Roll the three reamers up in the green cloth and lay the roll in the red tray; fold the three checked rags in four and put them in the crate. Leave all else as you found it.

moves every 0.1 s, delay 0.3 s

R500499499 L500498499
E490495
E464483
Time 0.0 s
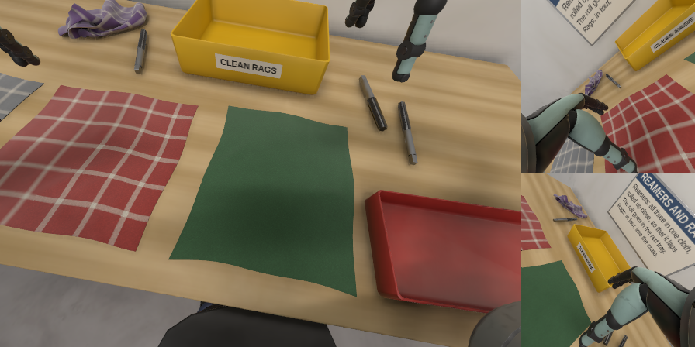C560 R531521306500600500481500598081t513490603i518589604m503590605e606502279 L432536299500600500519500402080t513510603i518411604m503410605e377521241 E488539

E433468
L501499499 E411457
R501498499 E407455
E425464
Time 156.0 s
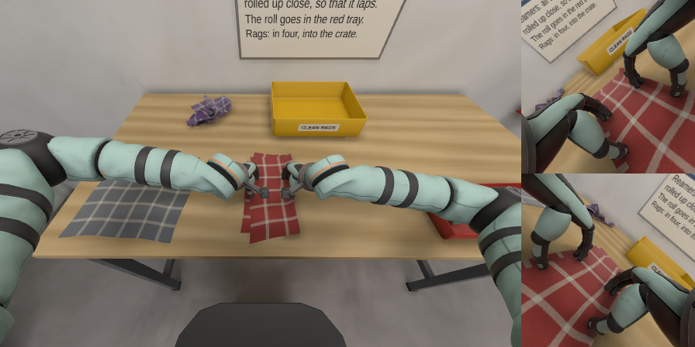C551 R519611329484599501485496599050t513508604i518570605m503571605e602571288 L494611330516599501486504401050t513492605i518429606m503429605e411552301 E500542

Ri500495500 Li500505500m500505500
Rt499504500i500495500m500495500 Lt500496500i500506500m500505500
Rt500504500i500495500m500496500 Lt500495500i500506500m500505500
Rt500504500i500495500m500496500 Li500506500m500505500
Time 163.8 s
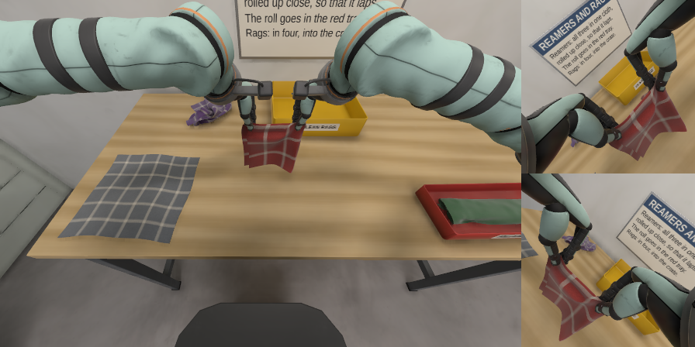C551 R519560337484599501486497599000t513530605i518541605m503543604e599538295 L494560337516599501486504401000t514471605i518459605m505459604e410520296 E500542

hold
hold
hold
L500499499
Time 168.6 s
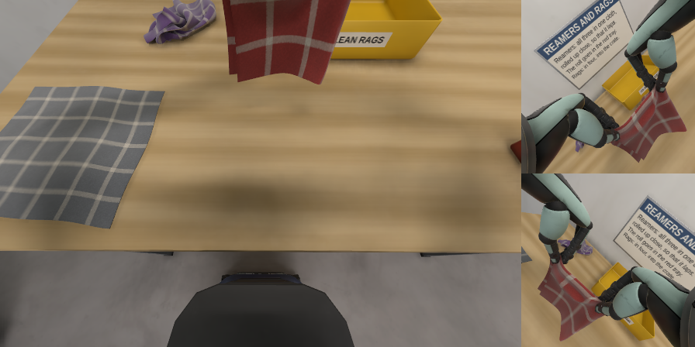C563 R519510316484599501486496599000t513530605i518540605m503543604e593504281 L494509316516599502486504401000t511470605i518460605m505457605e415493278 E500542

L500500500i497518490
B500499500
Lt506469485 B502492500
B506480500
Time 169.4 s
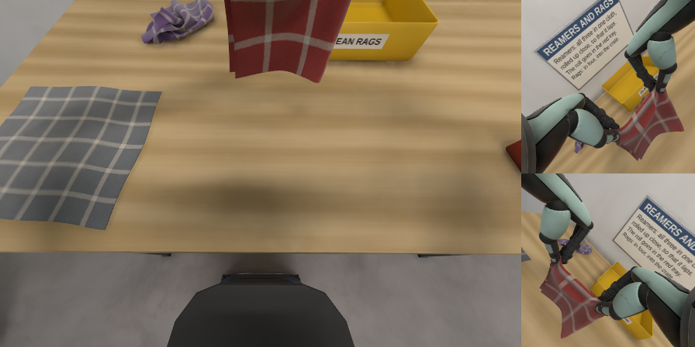C563 R519509316485599502486496599000t513530605i518540605m503543604e595504282 L494509316517599502486504401000t510471605i518461604m502460604e417493279 E500542

B517441500
B517441499
B516444499
B514450500
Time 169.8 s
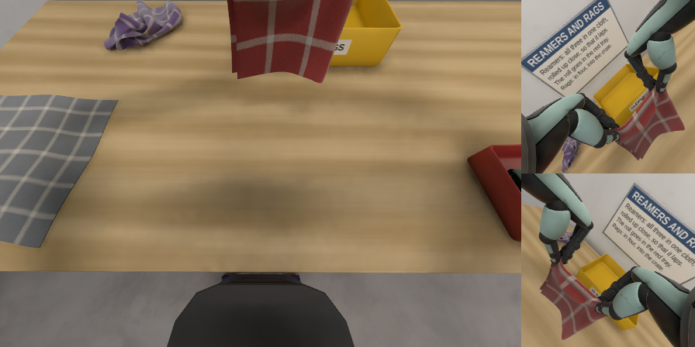C563 R519510316484599501486497599000t513530605i518540605m503543604e593504281 L494509316516599501486504401000t510471605i518462604m502460604e415493278 E500542

B512457500
B510467500
B506479500
B503491499
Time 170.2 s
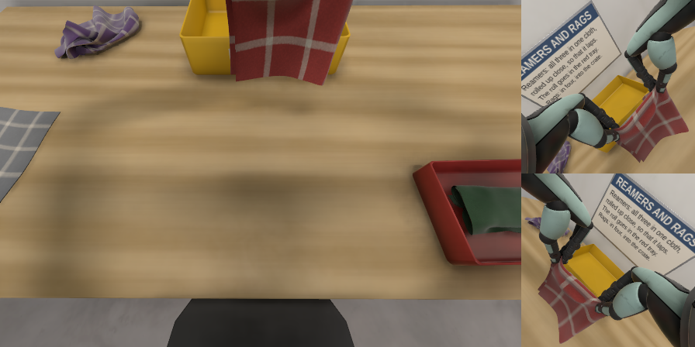C563 R519510316484599501486497599000t513530605i518540605m503543604e592504281 L494509316516599501486504401000t510471605i518461604m502460604e414493278 E500542

hold
hold
hold
hold
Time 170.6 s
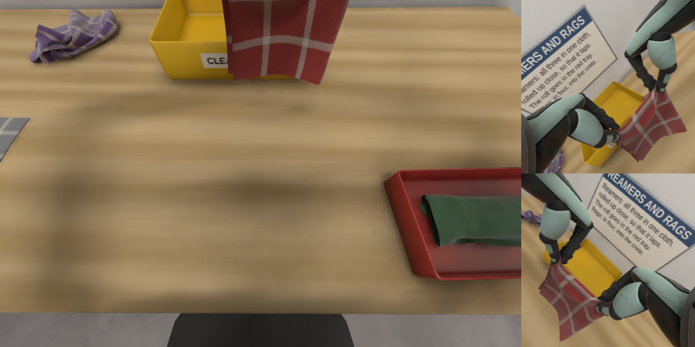C563 R519510316484599501486496599000t513530605i518540605m503543604e591504281 L493509316516599501486504401000t510471605i518461604m502460604e413493278 E500542

hold
hold
hold
hold
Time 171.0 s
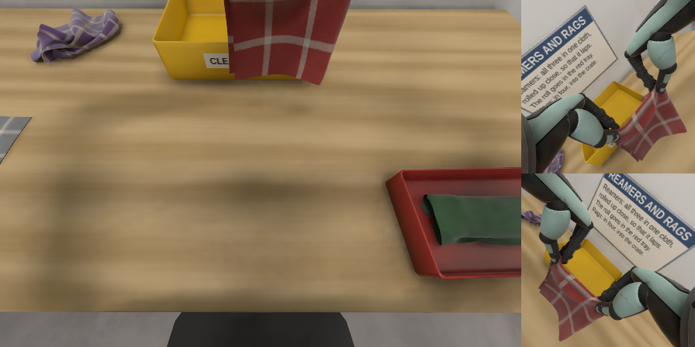C563 R519510316484599501486496599000t513530605i518540605m503543604e593504281 L494509316516599502486504401000t510471605i518461604m502460604e415493278 E500542

hold
hold
E500489
E500465
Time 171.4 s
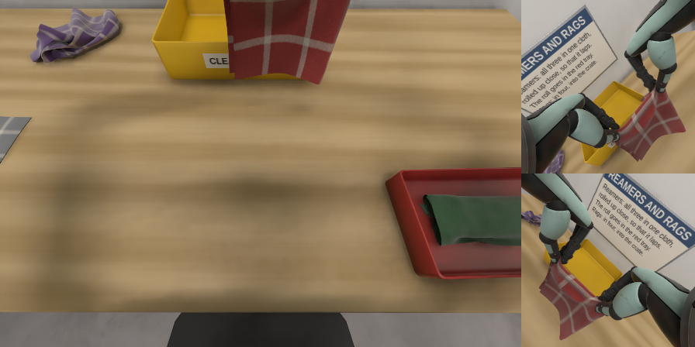C563 R519510316484599501486496599000t513530605i518540605m503543604e593504281 L494509316516599501486504401000t510471605i518461604m502460604e415493278 E500542

E500436
E500418
E500420
E500443
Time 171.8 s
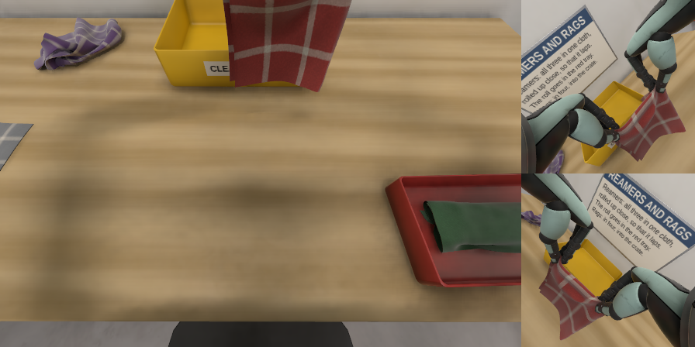C560 R519510315484599501486496599000t513530605i518540605m503543604e593505280 L494510315516599501486504401000t510470605i518461604m502460604e415494277 E500539

hold
hold
hold
hold
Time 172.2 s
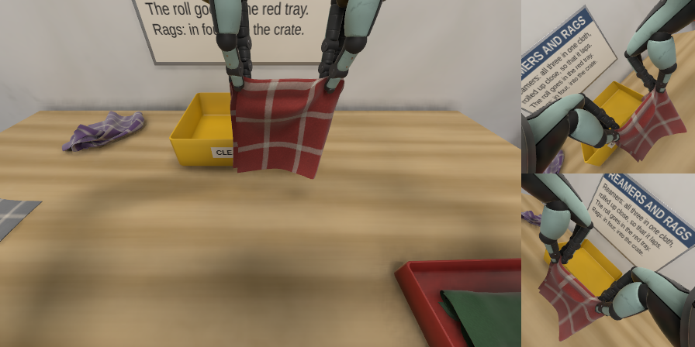C543 R519515310484599501486496599000t513530605i518540605m503543604e593510275 L494515310516599501486504401000t510470605i518461604m502460604e415498272 E500522

hold
hold
R497497506 L497497506501500500500
R495494513501500500500 L494495513
R493494519502500500500 L492495519502500499500
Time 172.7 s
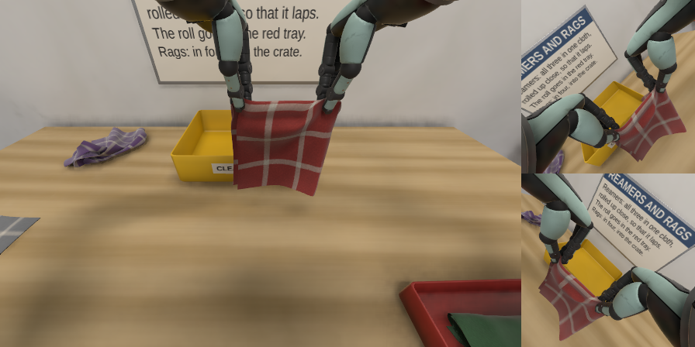C539 R519517309484599501486496599000t513530605i518540605m503543604e593511274 L494516309516599501486504401000t510470605i518461604m502460604e415500271 E500518

R492493524503500501500 L491494524503500499500
R492494525504499501500 L491495526503500500500
R494495525504499500500 L493496525503500500500
R496496526503500500500 L495497525503500500500
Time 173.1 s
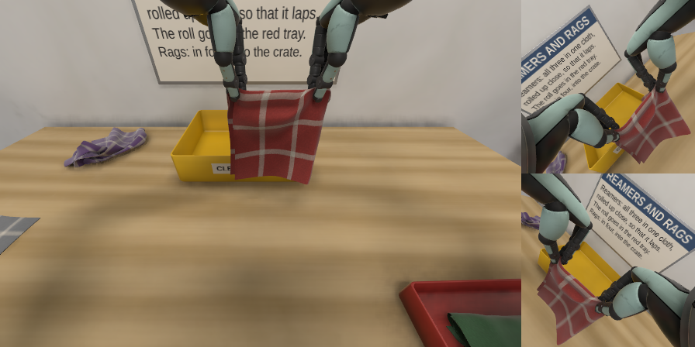C539 R517515317484599503486495599000t513530605i518540605m503543604e590512276 L492515316517599504486506401000t510470605i518461604m502460604e415502272 E500518

R498497526503500501500 L497497526503500500500
R500498526 L499499526
R500500526e485513510 L500500526
R500501527 L499500527
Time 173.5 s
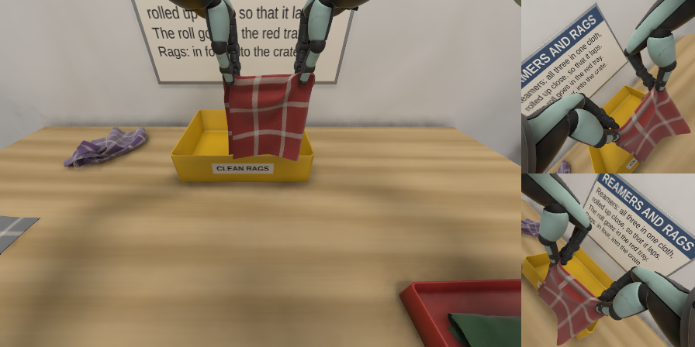C539 R514513329484598506486491599000t513530605i518540605m503543604e583514280 L489514329517598507486509401000t510470605i518461604m502460604e416505275 E500518

R500502526 L499501526
R500501520 L499501521
R501500514 L499501514
R501499507 L500499506
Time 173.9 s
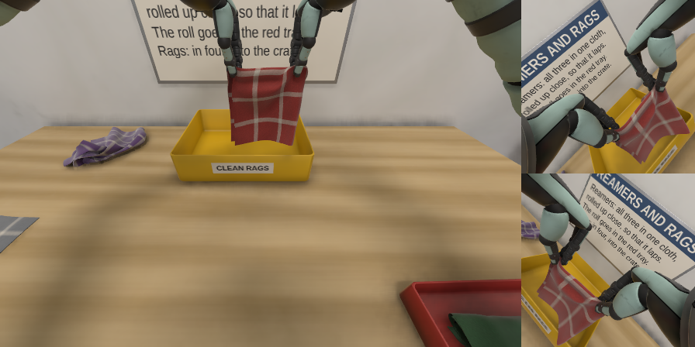C539 R514514341483598507486490598000t513530605i518540605m503543604e577518284 L489514341517598507486509401000t510470605i518461604m502460604e421508279 E500518

hold
hold
hold
hold
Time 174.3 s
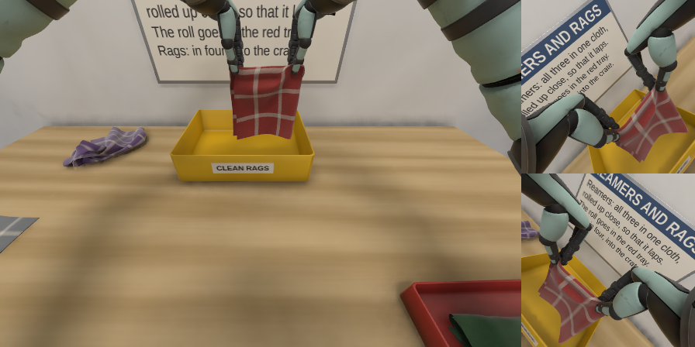C539 R514515346483598507485490598000t513530605i518540605m503543604e573519285 L489515346517598507486510401000t510470605i518461604m502460604e425509280 E500518

hold
hold
hold
R499503498 L498503498
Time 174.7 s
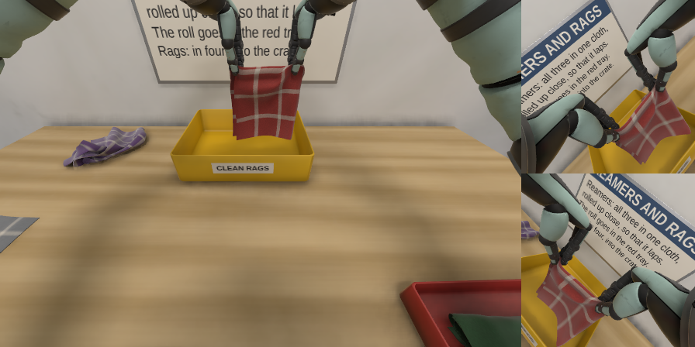C539 R514515347483598508486490598000t513530605i518540605m503543604e573519285 L489515347517598508486510401000t510470605i518461604m502460604e425509281 E500518

R498508497 L497508497
R497513497499500500500 L496513497
R496515497 L495515497499500500500
R496516497 L496516497
